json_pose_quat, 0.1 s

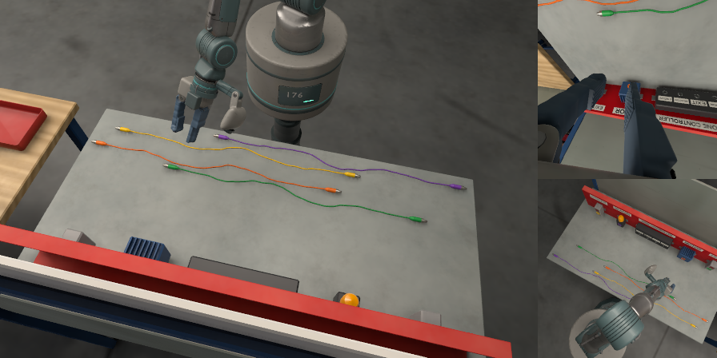R 409 -347 1128, 37 -38 -85, 63 77 -7, 34. Base. Camera 1013 -211 1917, -50 7 -86, 10 100 2
{"arm": {"position": [0.409, -0.347, 1.128], "rotation": [0.245, 0.313, 0.909, -0.125], "gripper": 0.034}, "base": [0.000, 0.000, 0.000]}

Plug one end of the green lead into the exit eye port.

{"arm": {"position": [0.401, -0.357, 1.102], "rotation": [0.268, 0.378, 0.873, -0.152]}}
